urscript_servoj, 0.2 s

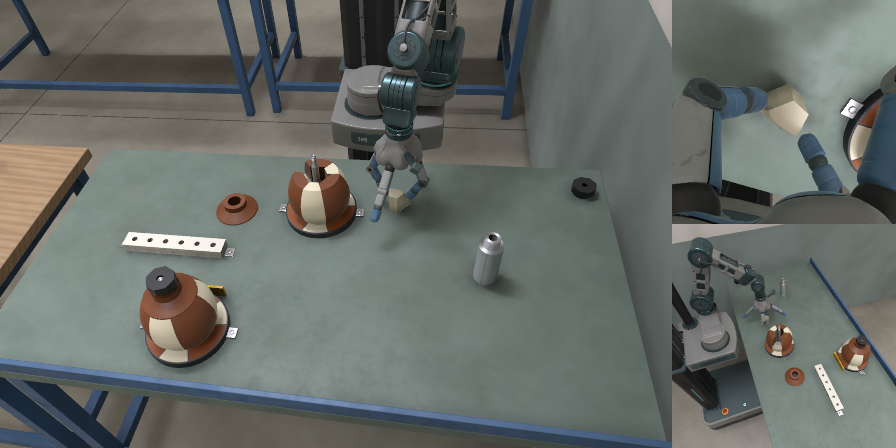R joints -90 103 9 128 1 39 95, 367 92 912, 6 -2 -100, -31 -95 0, 49, tips 0 -34 157, 124 0 138, 0 34 157, -124 0 138. Torso joints 592. Base. Camera 1253 166 1785, -65 -17 -74, -16 98 -9
servoj([-1.5653, 1.7955, 0.1537, 2.2354, 0.0097, 0.6869, 1.6526])
rq_move(177)
set_thumb([0.000, -0.034, 0.157])
set_index([0.124, 0.000, 0.138])
set_middle([0.000, 0.034, 0.157])
set_ring([-0.124, 0.000, 0.138])
set_torso([0.592])
set_base([0.000, 0.000, 0.0000])

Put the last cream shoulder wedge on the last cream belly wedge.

servoj([-1.5662, 1.7960, 0.1582, 2.2419, 0.0094, 0.6742, 1.6535])
set_middle([0.000, 0.035, 0.157])
set_ring([-0.123, 0.000, 0.139])
set_base([0.000, 0.000, -0.0002])
